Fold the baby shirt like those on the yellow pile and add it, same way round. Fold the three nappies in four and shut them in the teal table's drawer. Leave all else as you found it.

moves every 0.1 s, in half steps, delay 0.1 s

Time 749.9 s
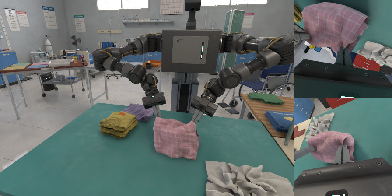C522 R515596420521560423404527495002e436536488 L550596410442560445580527446003e643517429

R510522539490500501500 L512522538491502504500e529566509
R511518536490500501500e494556534 L509520537493502504500e523556509
R511518534492500502500e498556533 L511518534493502504500e523558511
R508514531494498501500 L508514531494500501500e526562514
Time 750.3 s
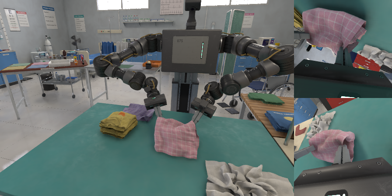C522 R517600427521556420404526493002e434546494 L552600417440556442579526444003e648528430

R506510525496498501500 L508510525494500501500
R504506517496500501500 L504508517
L503504512
hold
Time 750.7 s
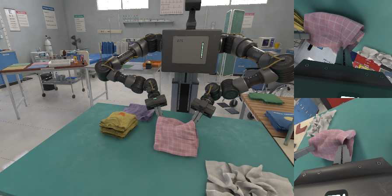C522 R518602432521554419403525492002e434554499 L553602421440554441578525443003e652537432

R500500500
hold
hold
hold
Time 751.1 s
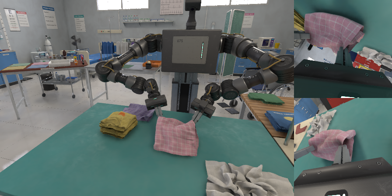C522 R518602432521554418403525492002e434556500 L553602422440554441578525443003e652538432

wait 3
R503504505498500500500 L501504506498500500500
R505510513 L501512512
R507520521496498501500 L505520521497502503500e513554517
R506524525494498500500 L506524525495502503500e519574526
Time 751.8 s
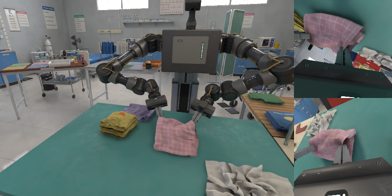C522 R518603433521553418403524491002e435558501 L553604423440553440578525443003e652540433

R507530529494498500500 L509528529495502503500e520584532
R508528531494500501500 L510528531494500501500e516586537
R507528529494500501500 L507528529494500501500e515588544
R507526527494500501500 L509526527494500501500
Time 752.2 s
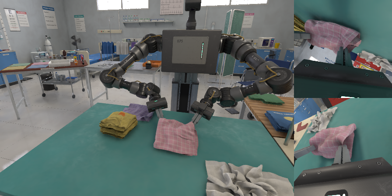C522 R520608439522551417403524489002e438569508 L555609429438551440577524441003e655553438

R503522522494500501500 L507522521495502503500
R504516516 L506514515
L502508510
R501504504 L501504504498500500500
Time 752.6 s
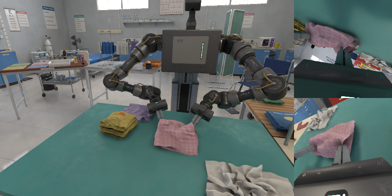C522 R521612442522548415403523489002e441577514 L556612432437548439576524440003e657564444

hold
hold
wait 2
R503502505502500500500 L501500506502500500500
R505502511504500499500 L502502510506500499500
